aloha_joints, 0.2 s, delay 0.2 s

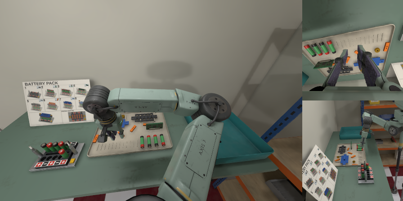R joints 48 103 -69 133 -77 97 -80, 568 111 135, 19 -3 -98, 20 98 1, 27. Torso joints 614. Base. Camera 243 -11 560, 81 -10 -58, -12 -99 0
[0.841, 1.803, -1.203, 2.330, -1.343, 1.694, -1.403, 0.23, 0.614, 0.000, 0.000, 0.000]

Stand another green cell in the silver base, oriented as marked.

[1.174, 1.666, -1.183, 2.456, -1.476, 1.691, -1.768, 0.23, 0.614, 0.000, 0.000, 0.000]
